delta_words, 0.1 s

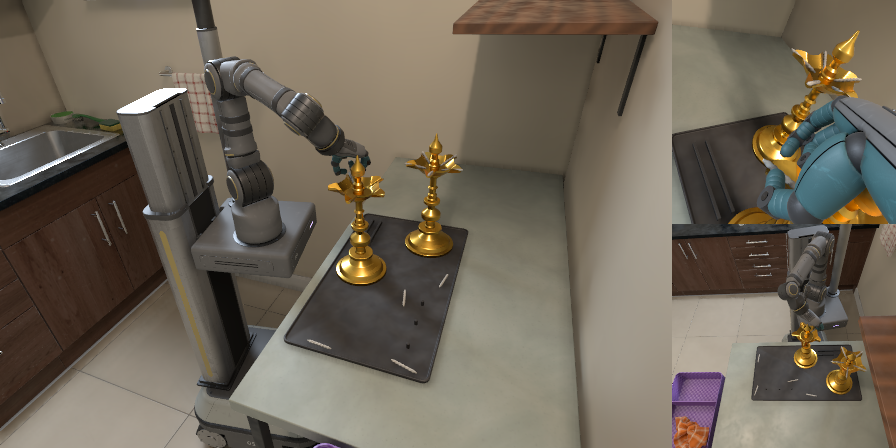R 8 424 868, -9 94 32, 97 1 22, 7, tips 14 26 91, 15 53 92, 5 37 58. Base. Camera 660, -3 54 84, 100 6 0

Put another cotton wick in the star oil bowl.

R right 0 open 1t500500500i500500500m500500504 B500500500
